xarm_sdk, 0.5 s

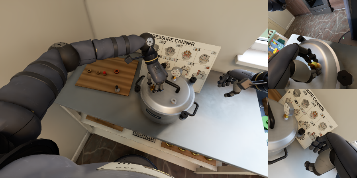R 482 -300 277, 0 0 -100, 96 27 0, 34, tips 16 22 124, 21 71 125, 4 72 125, -13 72 121, -28 74 109. L 486 -10 200, 0 0 -100, 69 73 0, 15, tips 23 -31 124, 27 -61 125, 7 -60 125, -10 -43 56, -22 -41 51. Base. Head 12 57. Camera 119 14 729, 54 11 -84, 20 -98 0
right.set_servo_cartesian([481.8, -300.2, 277.4, -180.0, 0.1, 105.5])
right.set_gripper_position(302)
right.move_thumb(15.5, 22.3, 123.9)
right.move_index(21.4, 71.4, 125.3)
right.move_middle(4.1, 71.6, 125.3)
right.move_ring(-12.6, 71.9, 121.3)
right.move_little(-27.7, 73.8, 109.3)
left.set_servo_cartesian([486.0, -10.3, 200.1, 179.8, 0.2, 136.6])
left.set_gripper_position(130)
left.move_thumb(23.1, -30.8, 124.2)
left.move_index(26.6, -61.1, 125.4)
left.move_middle(6.6, -59.9, 125.1)
left.move_ring(-9.8, -42.6, 55.6)
left.move_little(-21.8, -41.4, 51.0)
base.move(0.0, 0.0, 0.0)
head.move(11.5, 56.8)

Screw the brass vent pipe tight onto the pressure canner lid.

right.set_servo_cartesian([482.0, -300.6, 277.2, -180.0, 0.1, 105.5])
right.set_gripper_position(305)
right.move_thumb(15.5, 22.4, 123.9)
right.move_index(21.5, 72.1, 124.9)
right.move_little(-27.7, 73.5, 108.8)
left.set_servo_cartesian([486.3, -10.9, 200.8, 179.7, 0.1, 136.2])
left.set_gripper_position(217)
left.move_thumb(22.7, -25.4, 124.5)
left.move_index(27.0, -66.9, 125.7)
left.move_middle(6.0, -65.6, 125.2)
left.move_ring(-9.9, -42.8, 55.2)
left.move_little(-21.4, -41.2, 51.4)
base.move(0.1, 0.0, 0.0)
